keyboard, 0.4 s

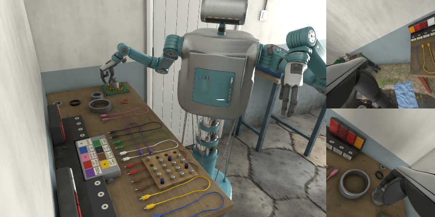R -331 582 1377, -1 100 -9, -98 -3 -20, 3, tips 15 34 124, 16 60 125, 7 45 63. L 413 363 705, 0 100 0, 30 0 95, 96, tips 15 12 123, 21 -106 124, 4 -106 125. Base. Camera 1578, 1 49 87, 100 -3 0

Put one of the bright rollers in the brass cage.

R> a12 r7 w96 e11 x3
